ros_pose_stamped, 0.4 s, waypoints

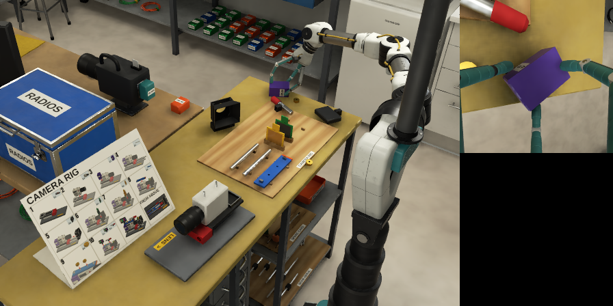R 668 -596 38, 40 24 -88, 83 -51 23, 77, tips 0 -45 199, 39 23 199, -39 22 199. Base. Camera -291 1144 1300, 44 -63 -64, -81 -58 1
pose: {position: {x: 0.6677, y: -0.5956, z: 0.0380}, orientation: {x: -0.836, y: -0.493, z: -0.241, w: 0.003}}
gripper: {position: 0.0771}
thumb: {thumb_x: 0.0000, thumb_y: -0.0447, thumb_z: 0.1995}
index: {index_x: 0.0393, index_y: 0.0225, index_z: 0.1993}
middle: {middle_x: -0.0390, middle_y: 0.0225, middle_z: 0.1994}
base: {forward: 0.0000, left: 0.0000, turn_left: 0.000}

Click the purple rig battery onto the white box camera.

pose: {position: {x: 0.6678, y: -0.5958, z: 0.0376}, orientation: {x: -0.835, y: -0.494, z: -0.241, w: 0.002}}
gripper: {position: 0.0552}
thumb: {thumb_x: 0.0000, thumb_y: -0.0319, thumb_z: 0.1995}
index: {index_x: 0.0289, index_y: 0.0163, index_z: 0.1993}
middle: {middle_x: -0.0287, middle_y: 0.0163, middle_z: 0.1994}
base: {forward: 0.0000, left: 0.0003, turn_left: 0.000}
